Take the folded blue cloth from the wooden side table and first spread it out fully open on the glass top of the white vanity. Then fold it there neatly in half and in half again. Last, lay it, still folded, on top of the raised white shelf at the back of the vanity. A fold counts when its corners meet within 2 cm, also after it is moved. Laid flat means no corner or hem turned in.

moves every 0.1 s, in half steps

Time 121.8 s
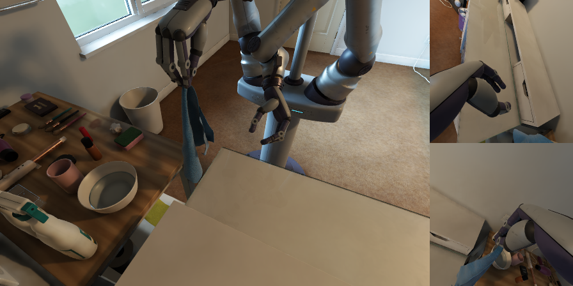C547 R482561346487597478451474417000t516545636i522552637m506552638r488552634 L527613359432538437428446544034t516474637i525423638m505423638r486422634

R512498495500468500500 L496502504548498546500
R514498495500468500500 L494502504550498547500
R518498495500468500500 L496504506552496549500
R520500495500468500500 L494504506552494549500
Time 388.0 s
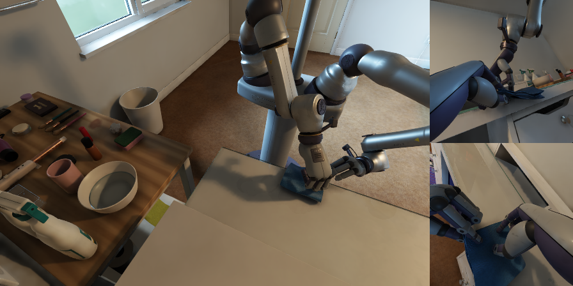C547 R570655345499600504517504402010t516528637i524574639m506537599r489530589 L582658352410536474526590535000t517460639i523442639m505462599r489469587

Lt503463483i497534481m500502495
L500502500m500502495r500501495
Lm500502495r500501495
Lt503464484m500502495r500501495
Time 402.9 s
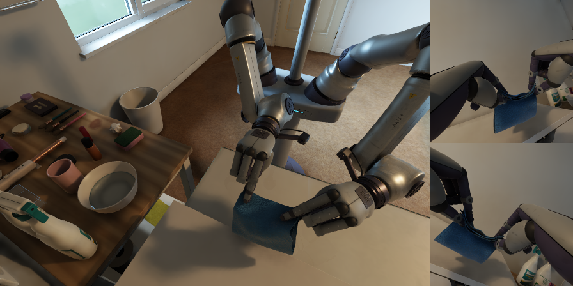C547 R509604303465563431469422446000t515539637i523554638m506532581r489528571 L529604290414548483534579551000t512457638i523445638m505467582r489472570

R444502423 L446502421
R446504423494500500500 L448504421
R446506423494500500500 L448506421
R452508429494502500500 L456508428
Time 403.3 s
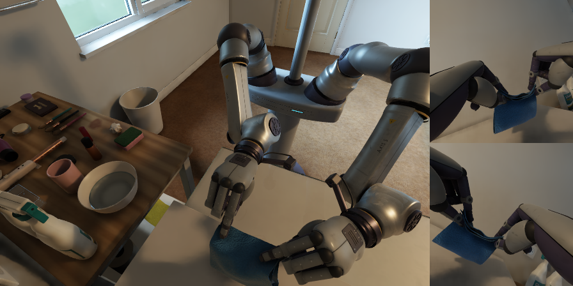C547 R497605286464561429468421448000t515539637i523554638m506532581r489528571 L517605273414548484535579551000t512457638i523445638m506467581r489472570

R459506438 L461508436
R470514454496500502500 L470514452500496500500
R483532479 L485534477502496500500
R500540506496500500500 L502542502502498500500
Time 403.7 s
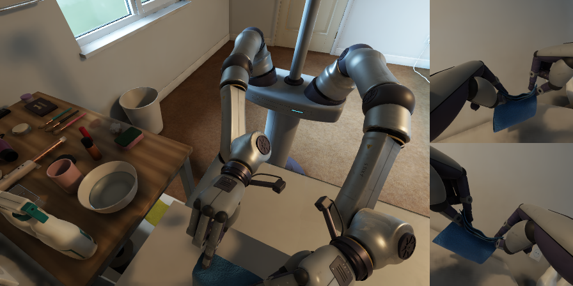C547 R490608276463559428468420450000t514539637i523554638m506532581r489528571 L510609264414549483534578552000t512457638i523445638m505467581r489472570

R513540523498502500500 L515542521504500498500
R520534535498504498500 L520534533504502498500
R522532539500504498500 L522532537506504496500
R522530539500504500500 L520532537506504496500
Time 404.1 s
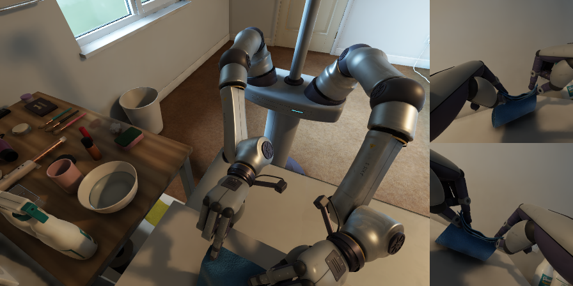C547 R494616283463559428466419452000t514539637i523554638m505532581r489528571 L514617270415550486536576554000t512457638i523445638m506467581r489472570

R522532537500504500500 L520532535506502496500
R518534533 L518536531508502496500
R515534529502502500500 L515534527508502494500
R513532525 L513532523508502494500
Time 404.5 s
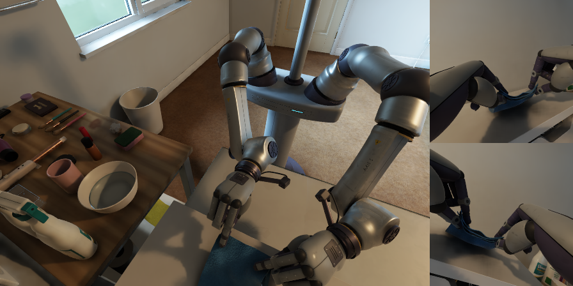C547 R498623291461559429465419453000t514539637i523554638m505532581r489528571 L518624277416553489538572557000t512457637i523445638m505467581r489472570

R511528521500502500500 L511530521508502494500
R507522516 L509522512506502496500
L504510506
hold
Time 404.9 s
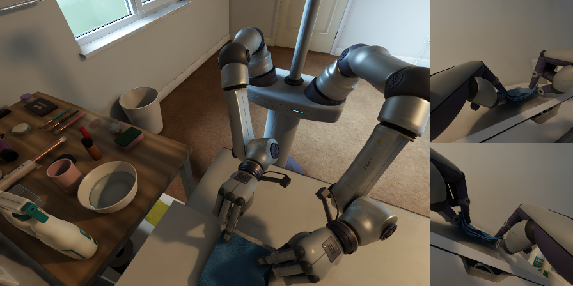C547 R500628294461558429464419453000t514539637i523554638m505532581r489528571 L519629280417555492541569560000t512457637i523445638m505467581r489472570

hold
R500500500
Lt508469487i498528485m500501498r500500501
Lt506486494i499512494m500500505r500500507
Lt505506499i501490500m500499507r500499510
R500500500 Lt504514500i502481500m500498511r500498510
